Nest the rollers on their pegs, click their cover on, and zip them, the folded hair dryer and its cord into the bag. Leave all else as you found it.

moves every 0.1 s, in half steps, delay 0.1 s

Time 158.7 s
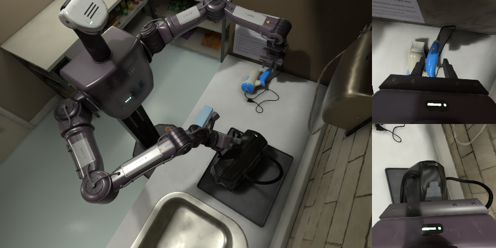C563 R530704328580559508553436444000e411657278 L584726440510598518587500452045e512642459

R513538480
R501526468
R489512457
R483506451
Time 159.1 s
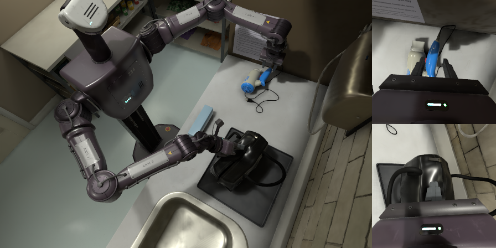C563 R534712323581559508552436444000e412660279 L584726440511598518587500452045e512642459

R481506451
R482504455503500503500
R484504461509500510500
R487502470517500516500
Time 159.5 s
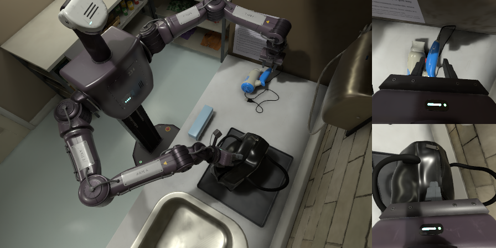C563 R530714313580559509553437443000e406660276 L584726440511598518588500452045e512642459

R487502479523500520500
R486502481526500524500
R484502482526500526500
R485500484526500526500
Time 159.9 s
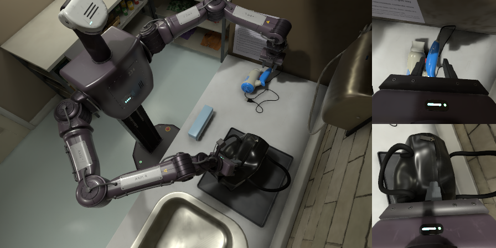C563 R528715308571568519561455435000e406659275 L584726440510598518587500452045e512642459

R485502486526500526500
R485500484526500526500
R487500483524500524500
R488500481521500521500
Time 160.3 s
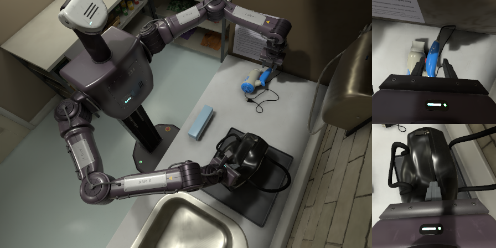C563 R525715304557575534567482428000e410657278 L584726440511598518587500452045e512642459

R488500481518500518500
R493500475511500509500
R496502472
R497508484503500497500
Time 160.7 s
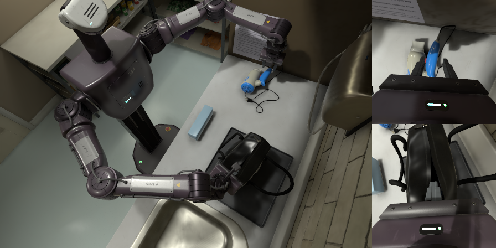C563 R524715299547576544568500427000e416655281 L584726440510598518587500452045e512642459

R500512500506500492500
R500516508508500491500
R500512508506500492540
R495504512505500494540
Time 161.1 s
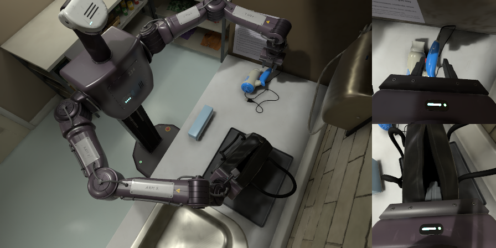C563 R525718298550573547568500427000e415658280 L584726440511598518587500452045e512642459

R489496514501500498540
R486492515500500500540
R485490513500500500540
R487490512500500500540
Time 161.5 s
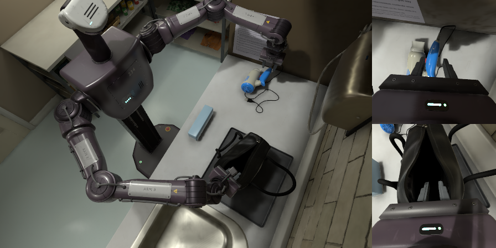C563 R524718301552571548568500427030e412659279 L584726440510598518587500452045e512642459

R487490512500500500540
R488490514502500499540
R488490514502500499537
R485490513
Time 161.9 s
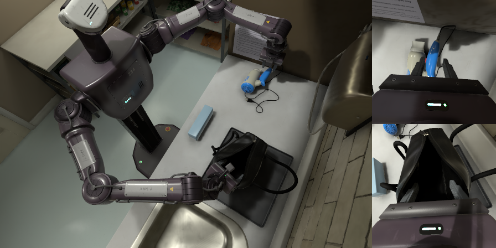C563 R522716304552571548568500427088e409659277 L584726440510598518587500452045e512642459

R487490512
R490492509
hold
R498498501505500494500
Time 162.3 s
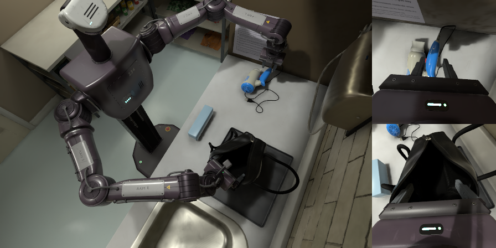C563 R520715306552571548568500427109e407660276 L584726440510598518587500452045e512642459

R498496501509500489500
R498496501512500486500
R498494501512500486500
R499496502512498486500
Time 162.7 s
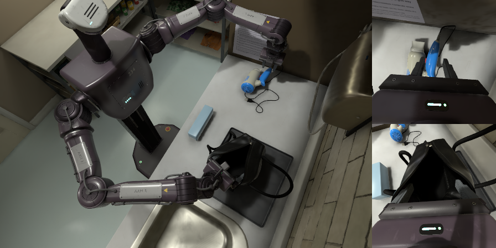C563 R520714306556564552568500427110e404663275 L584726440510598518588500452045e512642459

R499496502512498486500
R498496501
hold
hold
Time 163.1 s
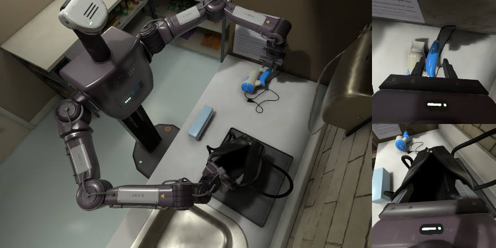C563 R521713306561555557569500427110e401667275 L584726440510598518587500452045e512642459

hold
R496500499502500499500
hold
L496500501500500500494
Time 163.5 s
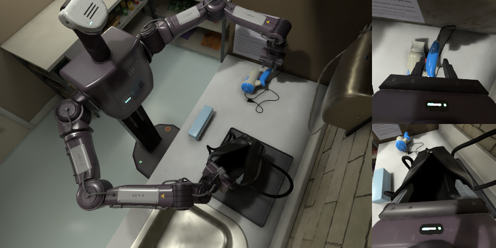C563 R521714306561555558569500427110e401667275 L584726440510598518587500452045e512642459

R496498501 L497514503
L500528506
L500536508
L500536508
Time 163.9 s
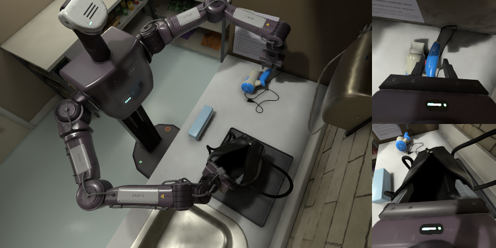C563 R521714307561554558569500427110e401667275 L585732441510598518588500452039e513644458

L500536506
L500536506
L500534508
L498530509
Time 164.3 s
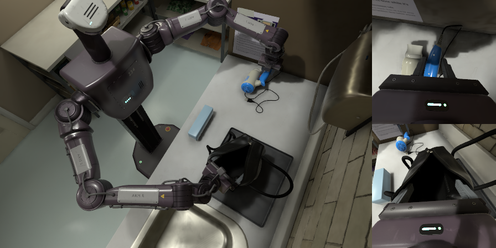C563 R521714307561554558569500427110e401667275 L586740443510598518588500452039e513648457

L488508510500502500500
L476484511
L470472513500504500500
L469470515
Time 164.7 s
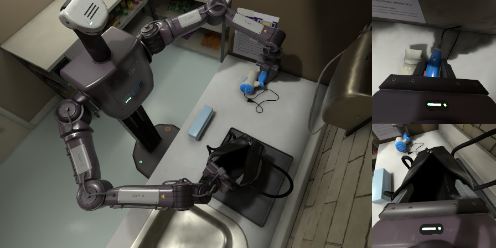C563 R521714307561554558569500427110e401667275 L583740445510598518587500451039e512648460

L469474515500504500500
L470476513500504500500
L469478515502504499500
L467480516502504499500
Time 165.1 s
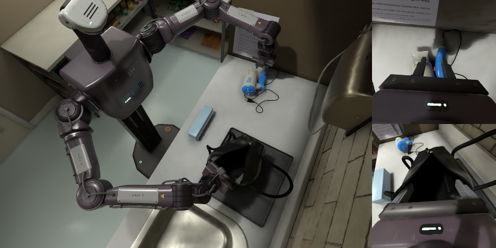C563 R521714307561554558569500427110e401667275 L577735448511598518585500448039e508646469

L467484516500506500500
L466486519500506500500
L466490519500504500500
L466492519500504500500
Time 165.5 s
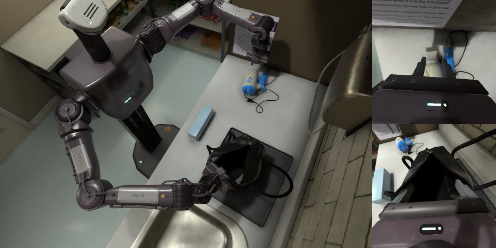C563 R521714307561554558569500427110e401667275 L570732452512598518583500444039e502647477

L466496519502504499500
L468498518502504499500
L480498510500504500500
L490498503
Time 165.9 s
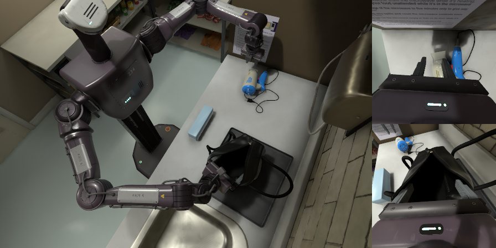C563 R521714307561554558569500427110e401667275 L564732456513597518581500442039e497650484

hold
hold
L519494480500492500506
L542490460498482501500e553466434
